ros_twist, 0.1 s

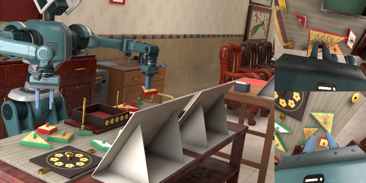R 429 -378 1005, 0 1 -100, -75 -66 -1, 40. L 437 382 990, 0 -1 -100, -10 -100 1, 14. Base. Camera 1483 -1350 1406, -53 82 -22, 83 56 9

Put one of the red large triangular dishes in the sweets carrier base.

right_twist: {linear: {x: 0.000, y: 0.000, z: 0.000}, angular: {x: 0.00, y: 0.00, z: 0.00}}
right_gripper: {position: 0.040}
left_twist: {linear: {x: -0.006, y: -0.103, z: 0.181}, angular: {x: 0.00, y: -0.01, z: -0.72}}
left_gripper: {position: 0.000}
cmd_vel: {linear: {x: 0.000, y: 0.000}, angular: {z: 0.00}}
